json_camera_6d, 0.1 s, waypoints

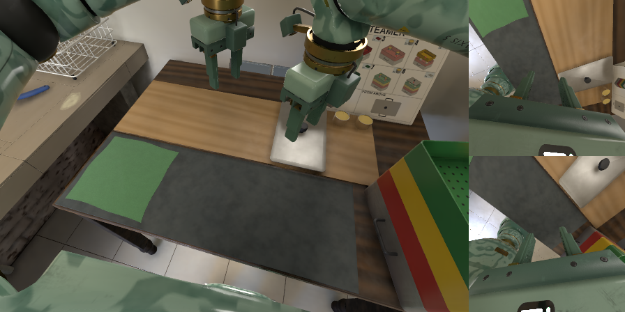R 122 -54 372, 0 58 82, 76 -53 38, 50. L -20 -171 453, -1 58 82, 75 -53 38, 49. Base. Head 12 55. Camera 1353, 0 -57 -82
{"right": {"position": [0.122, -0.054, 0.372], "rotation": [-0.653, -0.617, 0.440, 0.757, -0.533, 0.377], "gripper": 0.050}, "left": {"position": [-0.020, -0.171, 0.453], "rotation": [-0.657, -0.620, 0.429, 0.753, -0.534, 0.384], "gripper": 0.049}, "base": [0.000, 0.000, 0.000], "head": [0.211, 0.959]}

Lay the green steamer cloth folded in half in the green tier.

{"right": {"position": [0.120, -0.055, 0.373], "rotation": [-0.654, -0.615, 0.440, 0.756, -0.535, 0.376], "gripper": 0.050}, "left": {"position": [-0.022, -0.171, 0.454], "rotation": [-0.658, -0.618, 0.431, 0.753, -0.535, 0.384], "gripper": 0.049}, "base": [0.015, 0.037, 0.138], "head": [0.214, 0.958]}
